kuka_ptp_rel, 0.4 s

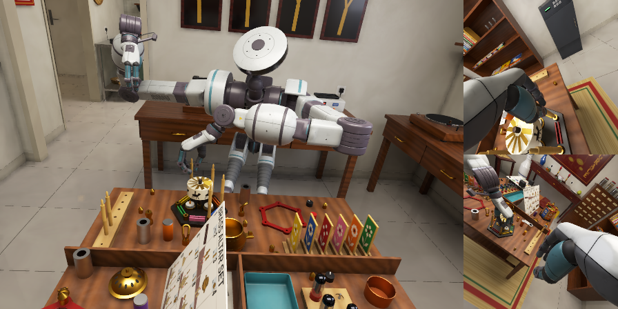R joints 9 80 82 125 108 -102 13, 422 -477 1154, 0 0 -100, 94 34 0, 24, tips 21 35 153, 30 80 155, 6 81 154. L joints 131 26 -90 122 71 -59 38, 575 -165 897, 3 0 -100, -45 89 -1, 1, tips 23 -49 153, 30 -69 152, 6 -71 152. Torso joints 274. Base. Camera 1547 155 1475, -88 -15 -44, -21 97 8

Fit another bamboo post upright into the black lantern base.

L: PTP_REL {A1 -0.74, A2 -0.02, A3 -0.42, A4 0.07, A5 -1.06, A6 0.23, A7 0.21}
L: GRIP(0.5)
